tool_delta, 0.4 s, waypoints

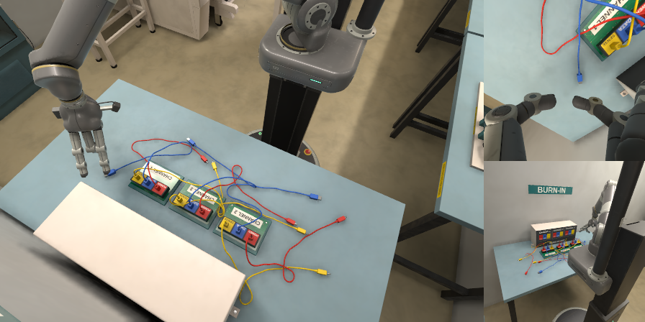R -449 699 464, -10 99 -2, 21 0 -98, 26, tips 0 -26 158, 30 125 157, 0 24 160, -30 125 157. Base. Camera 839, 1 87 49, 100 -1 0

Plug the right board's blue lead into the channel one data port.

R501541586482461479501t500500500i500500500m500500500r500501499 B500500500
